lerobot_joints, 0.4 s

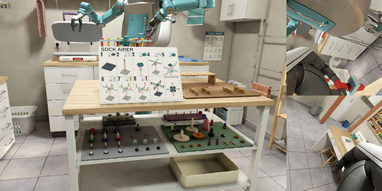R joints -16 65 30 128 61 -77 23, 377 -421 1235, 5 0 -100, 100 0 5, 27, tips 15 18 124, 15 76 125, 6 44 75. L joints 57 91 -70 136 120 -48 -95, 278 234 1203, 37 -22 -90, 42 91 -5, 7, tips 16 -31 124, 15 -61 125, 6 -45 63. Torso joints 536. Base. Camera 1550 1126 1208, -78 -57 -27, -59 80 2
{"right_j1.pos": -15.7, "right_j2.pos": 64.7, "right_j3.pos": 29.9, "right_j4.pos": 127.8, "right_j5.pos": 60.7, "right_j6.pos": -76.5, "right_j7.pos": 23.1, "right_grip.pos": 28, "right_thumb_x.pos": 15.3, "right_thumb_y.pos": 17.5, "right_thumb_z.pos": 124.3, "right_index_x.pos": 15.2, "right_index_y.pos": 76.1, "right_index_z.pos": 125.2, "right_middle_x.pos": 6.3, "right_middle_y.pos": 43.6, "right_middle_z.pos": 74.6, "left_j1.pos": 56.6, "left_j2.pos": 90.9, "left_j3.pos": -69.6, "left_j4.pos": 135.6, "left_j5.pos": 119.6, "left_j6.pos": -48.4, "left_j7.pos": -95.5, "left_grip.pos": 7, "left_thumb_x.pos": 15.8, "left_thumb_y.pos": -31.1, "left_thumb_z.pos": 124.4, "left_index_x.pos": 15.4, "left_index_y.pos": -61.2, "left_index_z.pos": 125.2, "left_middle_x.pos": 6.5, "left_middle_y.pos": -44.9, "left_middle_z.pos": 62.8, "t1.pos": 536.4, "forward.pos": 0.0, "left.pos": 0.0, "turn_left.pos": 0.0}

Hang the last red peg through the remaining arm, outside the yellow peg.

{"right_j1.pos": -15.7, "right_j2.pos": 64.7, "right_j3.pos": 29.9, "right_j4.pos": 127.8, "right_j5.pos": 60.7, "right_j6.pos": -76.5, "right_j7.pos": 23.1, "right_grip.pos": 28, "right_thumb_x.pos": 15.4, "right_thumb_y.pos": 17.4, "right_thumb_z.pos": 124.3, "right_index_x.pos": 15.2, "right_index_y.pos": 76.1, "right_index_z.pos": 125.2, "right_middle_x.pos": 6.3, "right_middle_y.pos": 43.6, "right_middle_z.pos": 74.8, "left_j1.pos": 54.7, "left_j2.pos": 90.0, "left_j3.pos": -71.1, "left_j4.pos": 134.6, "left_j5.pos": 118.1, "left_j6.pos": -46.8, "left_j7.pos": -97.4, "left_grip.pos": 0, "left_thumb_x.pos": 16.9, "left_thumb_y.pos": -41.2, "left_thumb_z.pos": 121.9, "left_index_x.pos": 16.7, "left_index_y.pos": -51.1, "left_index_z.pos": 122.2, "left_middle_x.pos": 6.4, "left_middle_y.pos": -44.9, "left_middle_z.pos": 62.7, "t1.pos": 536.5, "forward.pos": -0.1, "left.pos": 0.0, "turn_left.pos": 0.0}
